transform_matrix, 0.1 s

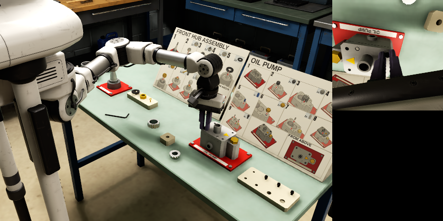R 652 -227 93, 0 -1 -100, -31 95 0, 9. Base. Camera -131 -783 717, 62 59 -51, 69 -72 1
matrix: -0.950 -0.313 -0.003 0.652 -0.313 0.950 -0.006 -0.227 0.005 -0.004 -1.000 0.093; gripper: 0.009
base: 0.000 0.000 0.000

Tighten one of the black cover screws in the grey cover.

matrix: -0.982 0.186 0.002 0.652 0.186 0.982 -0.007 -0.229 -0.003 -0.006 -1.000 0.093; gripper: 0.000
